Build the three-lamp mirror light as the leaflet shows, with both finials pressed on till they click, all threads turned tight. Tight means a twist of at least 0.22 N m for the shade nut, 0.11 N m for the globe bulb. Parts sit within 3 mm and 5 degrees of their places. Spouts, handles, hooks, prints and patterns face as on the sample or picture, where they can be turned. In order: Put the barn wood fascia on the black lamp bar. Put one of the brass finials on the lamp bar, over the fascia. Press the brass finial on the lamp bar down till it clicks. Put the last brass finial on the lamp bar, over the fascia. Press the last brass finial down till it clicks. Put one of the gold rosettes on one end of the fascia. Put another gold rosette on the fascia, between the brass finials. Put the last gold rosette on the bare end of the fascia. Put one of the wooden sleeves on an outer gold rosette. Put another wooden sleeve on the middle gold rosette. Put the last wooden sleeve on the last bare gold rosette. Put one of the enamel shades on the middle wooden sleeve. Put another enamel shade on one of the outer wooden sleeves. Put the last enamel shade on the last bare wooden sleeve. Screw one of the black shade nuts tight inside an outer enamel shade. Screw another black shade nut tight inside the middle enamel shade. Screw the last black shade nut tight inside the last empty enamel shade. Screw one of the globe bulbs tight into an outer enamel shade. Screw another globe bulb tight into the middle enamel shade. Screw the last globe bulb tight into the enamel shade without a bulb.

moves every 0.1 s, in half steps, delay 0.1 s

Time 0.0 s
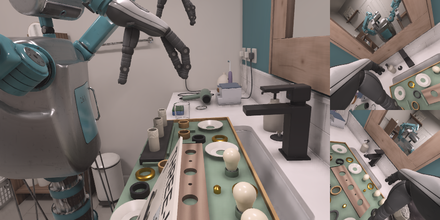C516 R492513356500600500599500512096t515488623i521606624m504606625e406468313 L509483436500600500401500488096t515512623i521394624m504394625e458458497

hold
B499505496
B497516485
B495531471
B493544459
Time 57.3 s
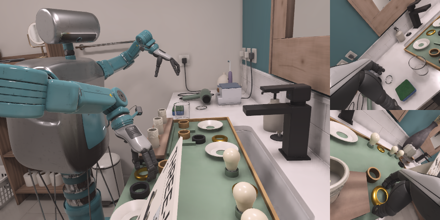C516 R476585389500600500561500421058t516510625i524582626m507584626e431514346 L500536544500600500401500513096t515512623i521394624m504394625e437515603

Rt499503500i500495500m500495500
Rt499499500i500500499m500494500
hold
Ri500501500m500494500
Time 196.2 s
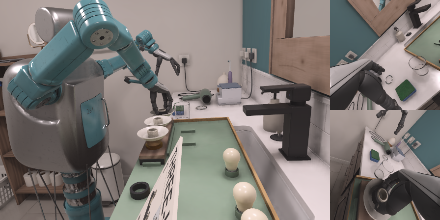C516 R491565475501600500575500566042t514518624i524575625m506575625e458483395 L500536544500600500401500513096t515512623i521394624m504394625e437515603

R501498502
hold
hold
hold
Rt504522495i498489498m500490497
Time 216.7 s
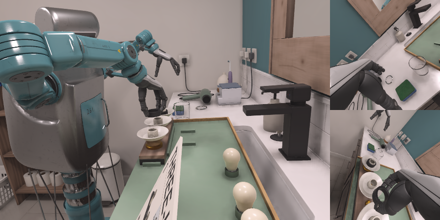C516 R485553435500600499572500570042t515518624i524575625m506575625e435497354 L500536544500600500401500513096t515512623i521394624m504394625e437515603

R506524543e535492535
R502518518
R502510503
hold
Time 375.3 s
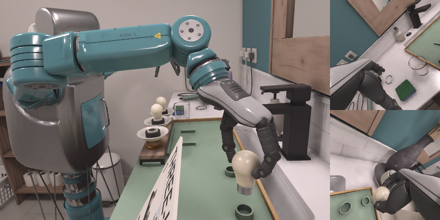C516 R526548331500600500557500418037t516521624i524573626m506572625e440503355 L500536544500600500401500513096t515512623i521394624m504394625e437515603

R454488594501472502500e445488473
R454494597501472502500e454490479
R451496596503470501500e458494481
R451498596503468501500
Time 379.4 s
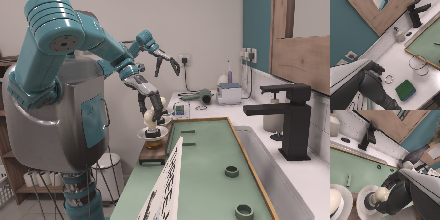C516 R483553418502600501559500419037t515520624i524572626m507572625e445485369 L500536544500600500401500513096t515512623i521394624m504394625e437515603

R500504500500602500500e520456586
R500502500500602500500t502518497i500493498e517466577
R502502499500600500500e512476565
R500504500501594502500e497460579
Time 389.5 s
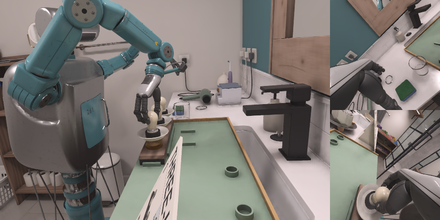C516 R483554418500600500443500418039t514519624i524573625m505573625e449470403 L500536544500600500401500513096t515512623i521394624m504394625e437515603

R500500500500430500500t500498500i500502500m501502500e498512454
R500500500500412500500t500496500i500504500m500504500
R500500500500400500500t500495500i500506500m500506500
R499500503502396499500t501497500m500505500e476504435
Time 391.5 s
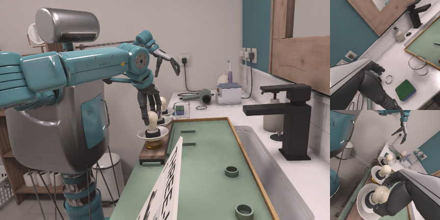C516 R483554417499600500527500596052t515513624i524580625m506580626e426509345 L500536544500600500401500513096t515512623i521394624m504394625e437515603

R499502503502392499500
R501500502502392499500e576504552
R500500500499392498500
R500500500499392498500e571492566
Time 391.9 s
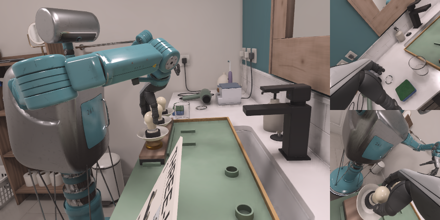C516 R483554418500600501450499587052t515513624i524580625m506580626e441511354 L500536544500600500401500513096t515512623i521394624m504394625e437515603

R500502500499392498500e563488567
R500502500497392499500
R500500500496392498500e543472565
R501500502498394497500e527440563
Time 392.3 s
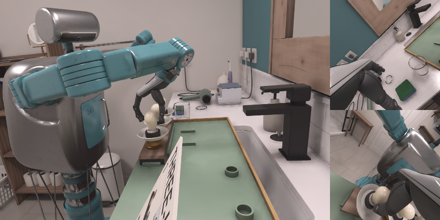C516 R483554418499600501403499525052t515513624i524580625m506580626e455510367 L500536544500600500401500513096t515512623i521394624m504394625e437515603

R500498500499394498500e516426563
R500500500498394501500e506432555
R501500497499408498500e499450536
R499500498499428498500
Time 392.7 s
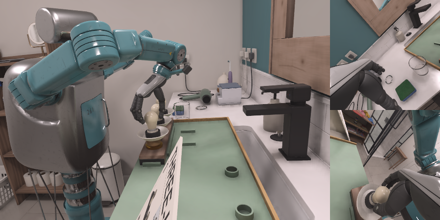C516 R483554418500600500413500451052t515513624i524580625m506580626e459497380 L500536544500600500401500513096t515512623i521394624m504394625e437515603

R500500500500458500500
hold
R502500499500498500500
hold
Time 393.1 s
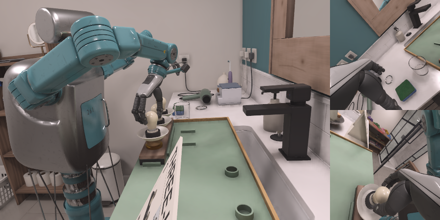C516 R483554418500600500429500430052t515513624i524580625m506580626e459495383 L500536544500600500401500513096t515512623i521394624m504394625e437515603

Rt500503500i500498500m500497500
R500500500500508500500t500506500i500495500m500495500
R500500500500520500500i500495500m500495500
R500500500500540500500t500505500i500495500m500495500e498500497
R500500500500558500500t500504500i500495500m500495500
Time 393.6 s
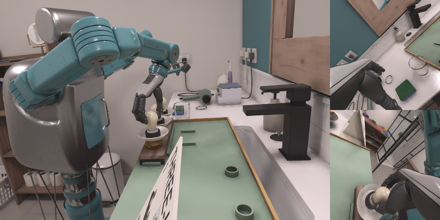C516 R483554418500600500422500438042t515518624i524575625m506576626e459495382 L500536544500600500401500513096t515512623i521394624m504394625e437515603

R500500500500580500500t500501500i500495500m500499500e493506481
R500502500500598500500t501503499i499498499m500498499e487504471
R500502500500608500500t501509498i499496499m500495498
R501500502500608500500t502516497i499493499m500492498e465500447
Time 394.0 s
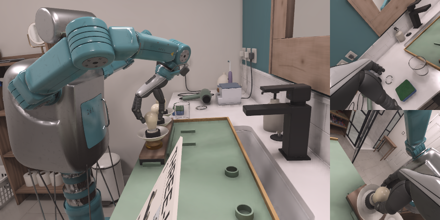C516 R483554418500600500400500495039t515519624i524573625m506574625e458496378 L500536544500600500401500513096t515512623i521394624m504394625e437515603

R500500500502608499500t502516497i499492499m500492498
R500500500500608500500t501516497i499490499m500491498e447524422
R500500500501610502500i499490498
R502500499500610500500
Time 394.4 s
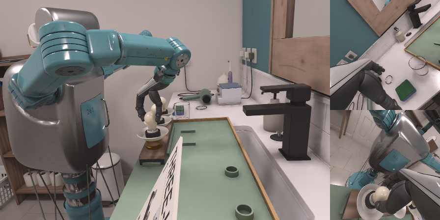C516 R483554418500600500427500569037t515521624i524573626m507573625e449498365 L500536544500600500401500513096t515512623i521394624m504394625e437515603

R502500499500608500500
R502500499500608500500
R502500499500610500500
R502500499500608500500
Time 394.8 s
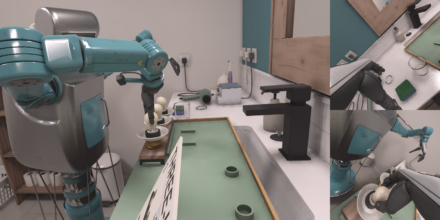C516 R483554418499600500499500600037t515521624i525573625m507573625e434500351 L500536544500600500401500513096t515512623i521394624m504394625e436515603

R502500499501596497500
R500500500501582497500
R500500500500576500500
R500500500501576502500e488486503
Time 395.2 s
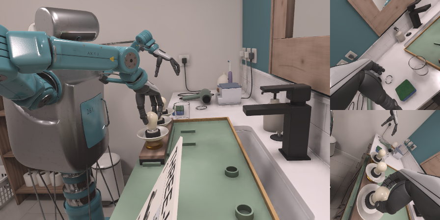C516 R483555418500600500562500579037t515521624i525573625m507573625e421496347 L500536544500600500401500513096t515512623i521394624m504394625e437515603

R500500500501576502500e503504501
R502500499500578500500e521510504
R502500499498586501500e543504516
R502500499500596500500
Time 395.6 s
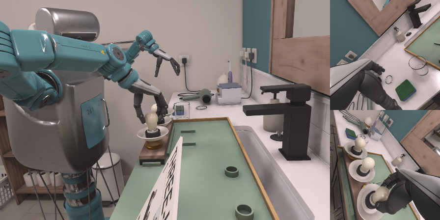C516 R483555418500600500594501533037t515521624i525573625m507573625e421495347 L500536544500600500401500513096t515512623i521394624m504394625e437515603

R502500499500604500500
R502500499500608500500
R502500499500610500500e577446594
R502500499500610500500
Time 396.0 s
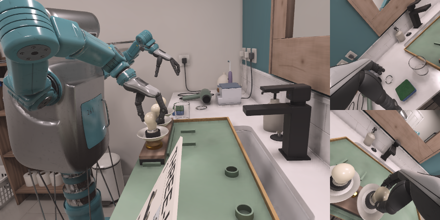C516 R483555418499600500591501459037t515520624i525572625m507572625e435488359 L500536544500600500401500513096t515512623i521394624m504394625e437515603

R500500500499610498500e558462598
R500500500500610500500e546472589
R502500499500610500500
R500500500500610500500t502517496i498492498e531492565
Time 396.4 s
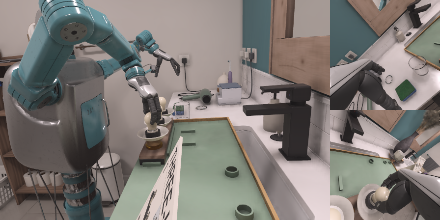C516 R483555418500600501534501406037t515520624i525572625m507572625e448480378 L500536544500600500401500513096t515512623i521394624m504394625e437515603

R500500500500608500500e521488560
R500500500498604501500e504468571
R500500500498590501500e486448588
R500500500500574500500e480450590
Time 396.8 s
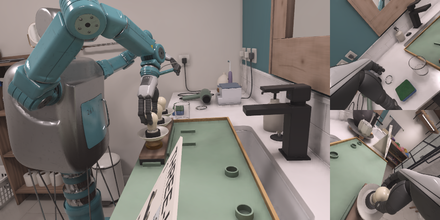C516 R483555418499600500458500409037t515520624i524572625m507572625e452477392 L500536544500600500401500513096t515512623i521394624m504394625e437515603

R500498500501546497500e486472558
hold
R500498500500502500500
hold
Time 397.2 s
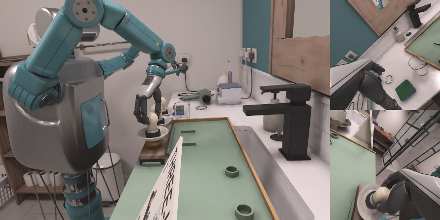C516 R483555418500600500434500424037t514521624i524573625m507572625e449470405 L500536544500600500401500513096t515512623i521394624m504394625e437515603

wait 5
R500498500500496500500t502510498i499495499m500495498
R500498500500490500500t500502500i500499500m500499500e500500493
R501498502500480500500t500499500i500501500m500501500e501504483
R500498500500470500500t499499500i500501500m500501500e501508476
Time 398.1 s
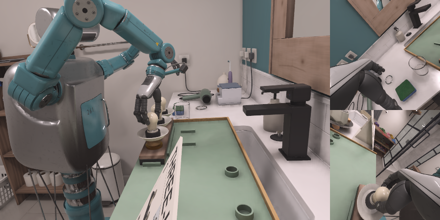C516 R483555418500600500437500422038t515520624i524573625m507573625e449470404 L500536544500600500401500513096t515512623i521394624m504394625e437515603

R500500500500450500500t500498500i500502500m500502500e502512461
R500500500500432500500t500498500i500502500m500502500e498510454
R500500500500412500500t500495500i500505500m500507500
R500500500500398500500m500505500
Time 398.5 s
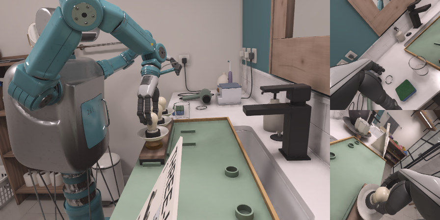C516 R483555418500600500468500405043t515518624i524575625m507576626e449472396 L500536544500600500401500513096t515512623i521394624m504394625e437515603

R498500501500392500500e475504433
R498500501500392500500e480530407
R502500499502394499500i500501500
R502500499502394499500
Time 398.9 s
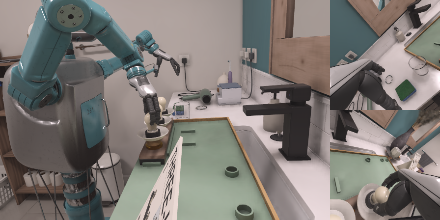C516 R483555418500600500544500410051t515514624i524579625m507580626e445473383 L500536544500600500401500513096t515512623i521394624m504394625e437515603

R500498500500392500500
R500500500500390500500e441570389
R501500497500392500500
R501500497500394500500
